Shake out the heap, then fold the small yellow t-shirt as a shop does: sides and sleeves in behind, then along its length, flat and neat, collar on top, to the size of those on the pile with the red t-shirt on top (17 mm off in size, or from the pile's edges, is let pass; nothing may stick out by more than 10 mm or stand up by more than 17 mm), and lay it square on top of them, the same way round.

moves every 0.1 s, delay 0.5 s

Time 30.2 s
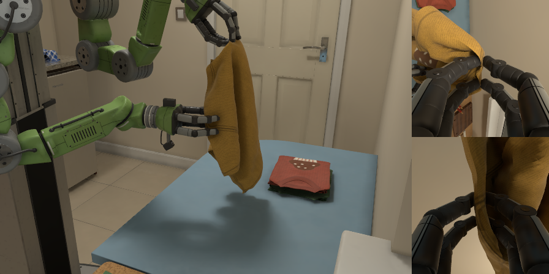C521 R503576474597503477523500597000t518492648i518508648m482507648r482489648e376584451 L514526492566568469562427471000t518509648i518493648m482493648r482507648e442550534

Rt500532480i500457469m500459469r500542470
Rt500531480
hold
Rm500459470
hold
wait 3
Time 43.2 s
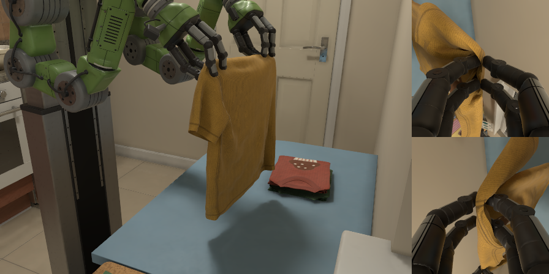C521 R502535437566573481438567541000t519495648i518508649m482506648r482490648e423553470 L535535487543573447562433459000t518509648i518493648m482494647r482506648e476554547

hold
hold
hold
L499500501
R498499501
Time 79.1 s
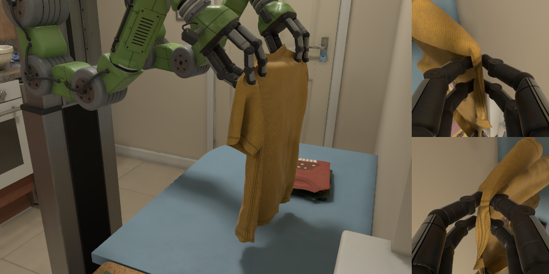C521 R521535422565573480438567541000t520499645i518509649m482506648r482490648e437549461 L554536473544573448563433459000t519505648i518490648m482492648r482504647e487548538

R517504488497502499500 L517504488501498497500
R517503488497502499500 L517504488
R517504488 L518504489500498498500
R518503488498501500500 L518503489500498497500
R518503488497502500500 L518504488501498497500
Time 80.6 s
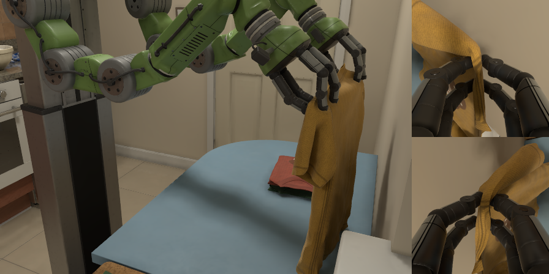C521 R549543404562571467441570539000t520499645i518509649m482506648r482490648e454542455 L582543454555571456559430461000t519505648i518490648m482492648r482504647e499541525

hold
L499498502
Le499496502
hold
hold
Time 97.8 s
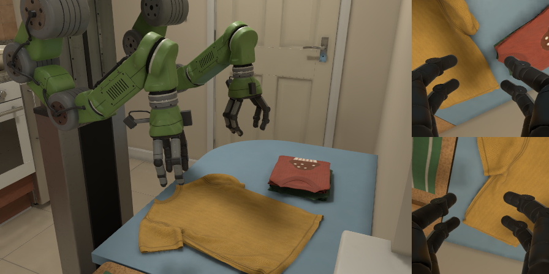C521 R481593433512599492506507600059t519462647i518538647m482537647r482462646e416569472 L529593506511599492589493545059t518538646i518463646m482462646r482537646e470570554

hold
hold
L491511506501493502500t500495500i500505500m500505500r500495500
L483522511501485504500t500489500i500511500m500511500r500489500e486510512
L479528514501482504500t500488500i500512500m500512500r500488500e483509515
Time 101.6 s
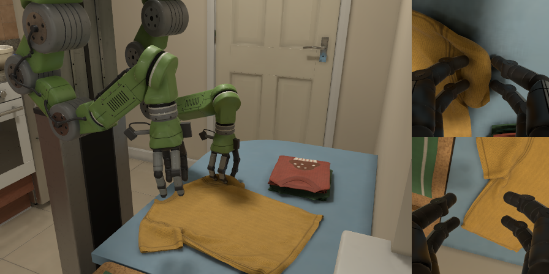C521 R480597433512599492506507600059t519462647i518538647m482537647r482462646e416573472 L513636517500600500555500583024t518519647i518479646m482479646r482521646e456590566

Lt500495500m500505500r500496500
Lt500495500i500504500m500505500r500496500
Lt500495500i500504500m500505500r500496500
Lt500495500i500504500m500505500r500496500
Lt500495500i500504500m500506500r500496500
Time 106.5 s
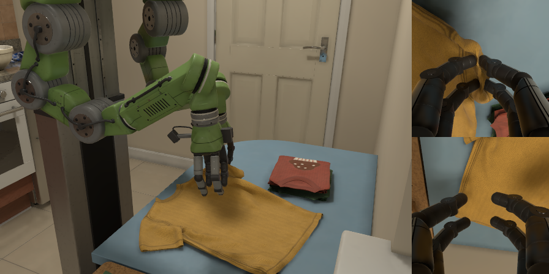C521 R507602439513599495526502596029t519477646i518522646m482521646r482478646e433572467 L510623514507599510555487583000t518503648i518488647m482493648r482509648e459580566

R537514522500505499500 L499499501
R537515524500505500500
R537516524500505500500
R537516524500505500500
R537516524500505500500
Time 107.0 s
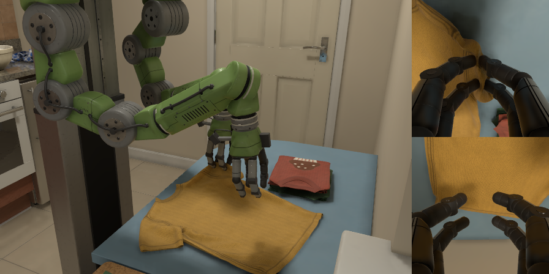C521 R530607446515599496541498591032t519476647i518524646m482524647r482476646e450573466 L510623514497600496555505583000t518503648i518488647m482493648r482509647e457582566

R537516524499505500500
R536516524499504500500
R536516524500504500500
R531513520500504499500
R517506511
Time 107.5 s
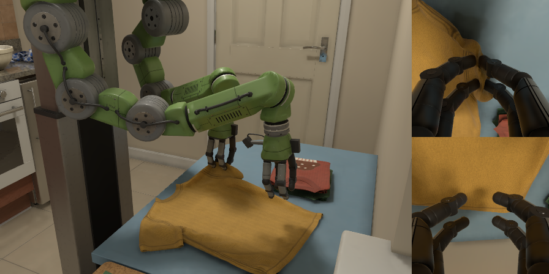C521 R549616459513599494549499587032t519476647i518524646m482524647r482476646e466570470 L510623514497600496555505583000t518503648i518488647m482493648r482509647e456582566

hold
R498500500
hold
hold
hold
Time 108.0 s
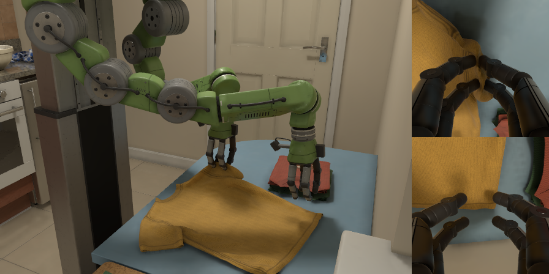C521 R566623469511599492555501584032t519476647i518524647m482524647r482476646e481560475 L510624514497600496555505583000t518503648i518488647m482493648r482509647e456582566

R500510503
R501521505
R502526507
R503523507
R501518504
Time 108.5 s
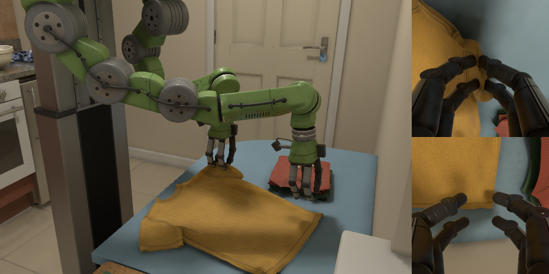C521 R565623469512599492555500584032t519476647i518524647m482524647r482476646e481561475 L510623514497600496555505583000t518503648i518488647m482493648r482509647e456582566

R499512501
R499508500
R498508500
hold
R498503500
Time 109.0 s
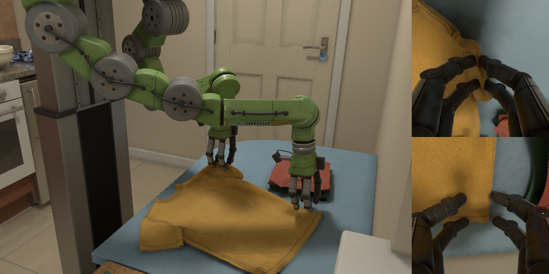C521 R567634472511599492555500584032t519476647i518524647m482524647r482476646e483560476 L510624514497600496555505583000t518503648i518488647m482493648r482509647e456582566

hold
Rt500502500i500497500m500497500r500502500
Rt500504500i500495500m500495500r500504500
Rm500495500
Rt500504500i500495500m500495500r500504500
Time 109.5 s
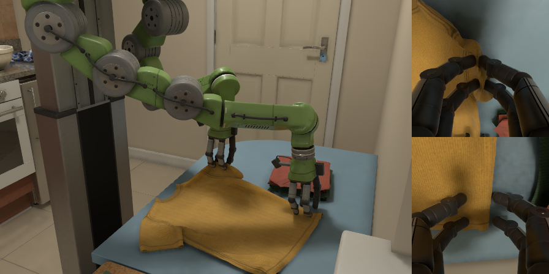C521 R567637472512599492555500584032t519476646i518524647m482524647r482476646e484560476 L510623514497600496555505583000t518503648i518488647m482493648r482509647e456582566

Rt500504500i500495500m500495500r500504500
Ri500495500m500495500r500504500
Rt500503501i500495500m500495500r500504500
Rt500503501i500495500m500495500r500504500
Rt500503501i500495500m500495500r500504500
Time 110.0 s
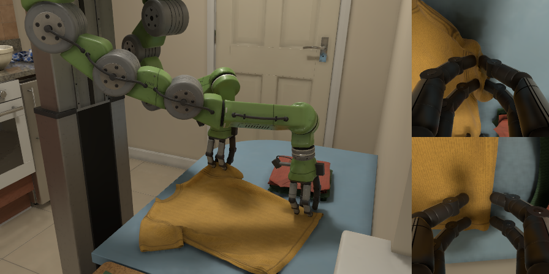C521 R567637472512599492555500584025t518479646i518520646m482520647r482479646e484559476 L510623514497600496555505583000t518503648i518488647m482493648r482509647e456582566

Rt500504500i500495500m500495500r500504500
Rt500504500i500495500m500495500r500504500
Rt500504500i500495500m500495500r500504500
Rt500504501i500495500m500494500r500504501
Rt500504501i500494500m500494500r500504501
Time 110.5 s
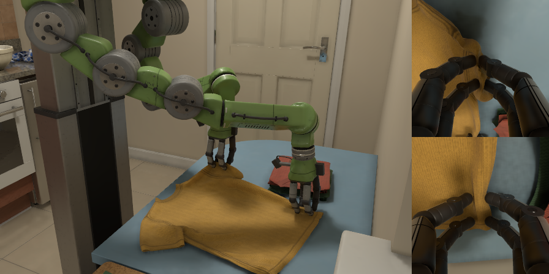C521 R567637472512599492555500584013t518484646i518513647m482513647r482485646e484559476 L510623514497600496555505583000t518503648i518488647m482493648r482509647e456582566

Rt500504500i500494499m500494499r500505500
Rt500499500i500492499m500494499r500507499
Rr500508499
hold
Rt500512496i500484492m500482491r500517492
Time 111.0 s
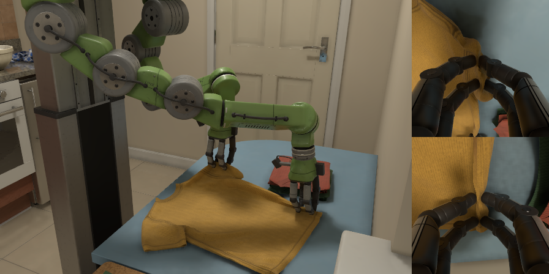C521 R567637473512599492555500584003t518489647i518508648m482506648r482490647e484559476 L510623514497600496555505583000t518503648i518488647m482493648r482509647e456582566

Rt500522489i500471481m500468480r500530481
Rt500530483i500462471m500458469r500539471
hold
R497503499
Rm500459470
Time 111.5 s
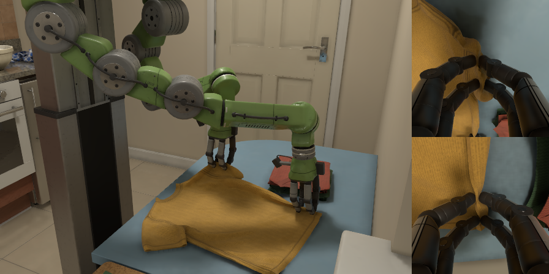C521 R567637473512599492555500584001t518488647i518505648m482507649r482491649e484559476 L510623514497600496555505583000t518503648i518488647m482493648r482509647e456582566

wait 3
R497502499 L499499499
R497498498501500500500 L498498497501500499500
R496492496 L496497495502500498500
R496487495501500499500 L494495493503500498500
R495486495501500499500t500523488i500468479m500466477r500532479 L494495493503500498500
R494488494503500498500t500516493i500477487m500474486r500524487 L492496491
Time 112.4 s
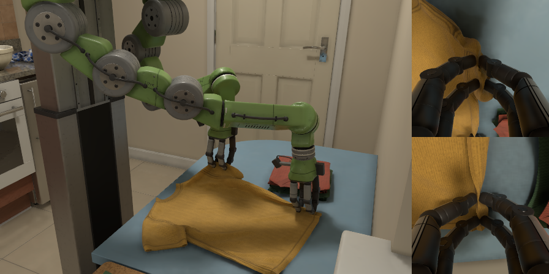C521 R567637473512599492555500584000t518490647i518506648m482506648r482492648e484560476 L510623514497600496555505583000t518503648i518488647m482493648r482509647e456582566

R493490492504500497500t500514494i500479489m500477488r500521489 L491497489
R492492490504500497500 L490497487
R492492490504499497500 L490497486
R492492490504499498500 L490498486
R492492490504500498500 L490498487
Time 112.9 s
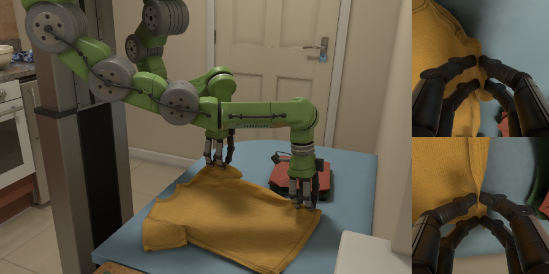C521 R566632470513599495555497584000t518490647i518505648m482506648r482492648e480564474 L508622511500600500555500583000t518503648i518488647m482493648r482509647e459581566

R492495489504500498500 L489501487e505499496
R492499489504500498500 L489503486e505499495
R492501489504500498500 L489505485
R491502490504499498500 L489506485
R492500489504499498500 L489506486
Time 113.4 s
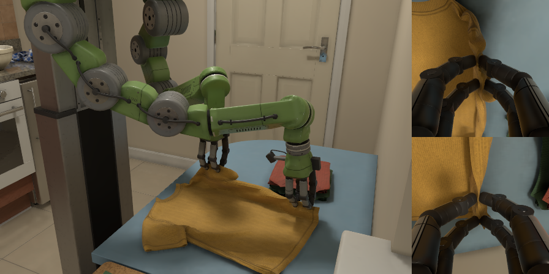C521 R563628466518598502554489584000t518489647i518506648m482506648r482491648e475568471 L504621504500600500555500583000t518503648i518488647m482493648r482509647e461582565

R492501489504500498500 L490505486
R493502491503500498500 L491506488500500500500
R494505494503500498500 L492507490501500499500
R495505495 L493507492502500498500
R495505494502500499500 L494507493
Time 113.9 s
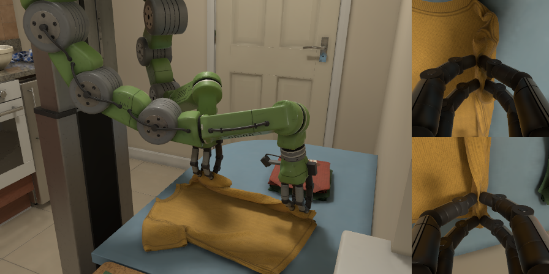C521 R558628460521597510552480583000t518489647i518506648m482506648r482491648e469573466 L498623496500600500555500583000t518503648i518488647m482493648r482509647e464583562

R496504495503500499500 L494507492501500499500
R496504495503500498500 L493507493502500499500
L495504495
R498501499
hold
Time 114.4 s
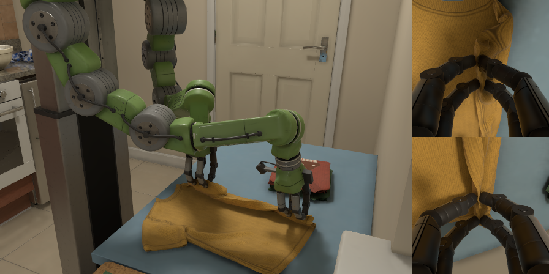C521 R556630456524596515552475581000t518489647i518506648m482506648r482491648e466575464 L495627491502600502555497583000t518503648i518488647m482493648r482509647e466585559

hold
hold
hold
R499499500
L499501500
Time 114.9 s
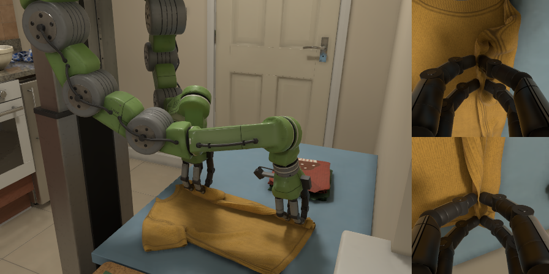C521 R555632455526595518552471581000t518489647i518506648m482506648r482491648e464576462 L493629488503600504555495583000t518503648i518488647m482493648r482509647e467586556

R498501499 L498503499
R497503497 L498505498
R496504497 L498505498
R497504497 L497505498
R497503497 L497505498
R497502497t500513494i500481489m500479488r500520489 L498505498
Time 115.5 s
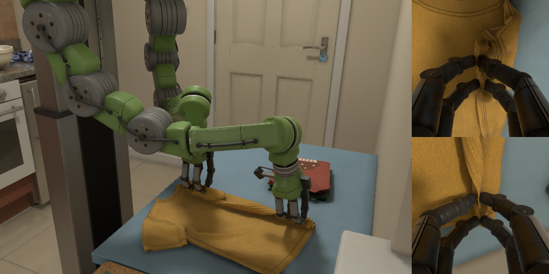C521 R555632454526595518552471581000t518489647i518506648m482506648r482491648e464576462 L493630488503600504555495583000t518503648i518488647m482493648r482509647e467586556

Rt500507497i500491494m500490493r500510494
Rt500497499i500505498m500505497r500497498
Rt500492500i500512499m500512499r500491499
Rt500491500i500512499m500513499r500489500
Ri500510500
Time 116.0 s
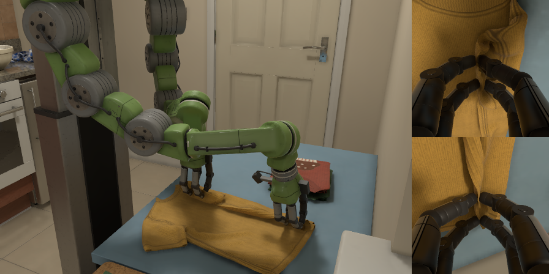C521 R554634453526595518552471581000t518489647i518506648m482506648r482491648e463577461 L492633487503600504555495583000t518503648i518488647m482493648r482509647e467588556

Rt500498500i500504500m500504500r500497500
hold
Rt500502499i500497499m500497499r500504499
Rt500506498i500491497m500491497r500510497
Rt500510497i500485495m500485495r500515495
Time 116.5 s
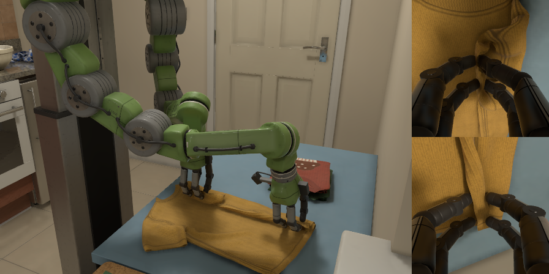C521 R554634453526595518552471581020t518482646i518517646m482518646r482482646e463577461 L492633487503600504555495583000t518503648i518488647m482493648r482509647e467588556

Rt500509497i500487495r500513495
Rt500505499i500494498m500494498r500506498
Rt500500501i500500502m500499501r500501501
Rt500499501i500502502m500501501r500499501
Rt500498501i500503502m500502501r500498501
Rt500499501m500502501r500498501
